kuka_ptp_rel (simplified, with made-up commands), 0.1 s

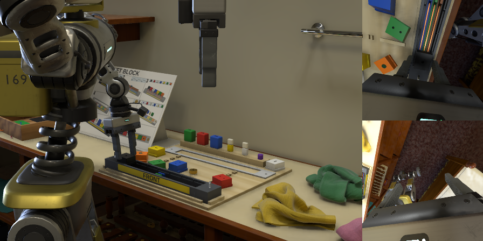R joints -3 114 32 113 -56 104 -145, 313 -345 1229, 0 0 -100, 0 -100 0, 110. L joints 63 125 -123 130 67 -31 -34, 96 428 850, 10 -10 -99, -68 -73 0, 50. Torso joints 473. Base. Camera 273 -1180 1361, 0 97 -24, 100 0 0

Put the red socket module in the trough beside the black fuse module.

L: PTP_REL {A1 -0.26, A2 0.21, A3 1.25, A4 0.72, A5 0.48, A6 -0.88, A7 0.26}
